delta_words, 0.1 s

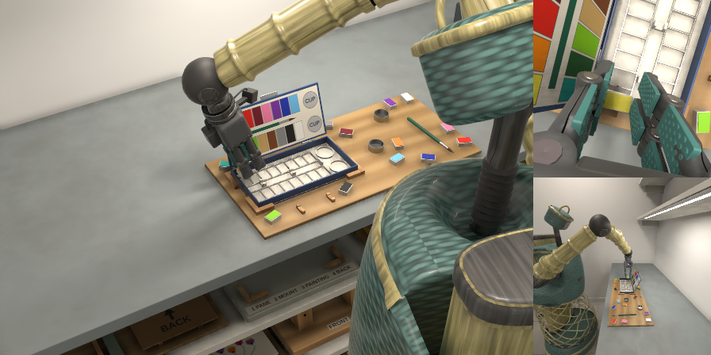R -44 998 1247, 30 94 18, 50 1 -87, 29. Camera 1827, 0 64 77, 100 1 0

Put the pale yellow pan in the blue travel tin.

R right 1 down 3 tipaway 0 close 9
